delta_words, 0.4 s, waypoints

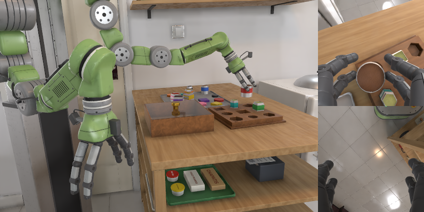R -137 299 520, 0 100 0, 49 0 87, 126, tips 18 -74 147, 18 74 147, -18 74 147, -18 -74 147. L 427 251 1206, 55 82 -14, -25 0 -97, 44, tips 18 30 147, 18 -30 147, -18 -33 147, -18 33 147. Base. Camera 1226, -1 27 96, 100 4 0

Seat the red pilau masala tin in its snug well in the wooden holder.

R right 0 cw 1 L right 6 down 2 near 12 ccw 1 tipright 1 open 1t500500499i500500500m500514497r500485497 B500500500
